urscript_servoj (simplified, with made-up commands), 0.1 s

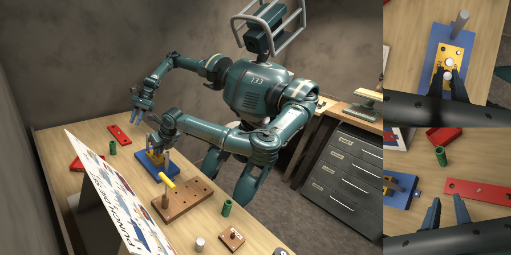R joints 72 87 -87 122 -111 40 18, 454 -331 100, 57 25 -78, 40 -91 0, 25. L joints 80 11 -88 82 -93 68 -19, 468 -90 82, 0 -38 -93, -100 -1 0, 15. Torso joints 427. Base. Camera 832 463 594, -60 -62 -50, -76 64 11
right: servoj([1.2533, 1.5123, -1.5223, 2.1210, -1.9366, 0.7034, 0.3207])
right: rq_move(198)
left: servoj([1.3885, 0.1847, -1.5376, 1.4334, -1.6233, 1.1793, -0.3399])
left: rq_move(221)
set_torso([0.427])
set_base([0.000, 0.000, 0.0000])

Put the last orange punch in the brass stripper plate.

left: servoj([1.3757, 0.1829, -1.5450, 1.4266, -1.6322, 1.1675, -0.3449])
left: rq_move(255)
set_base([0.000, 0.000, 0.0001])
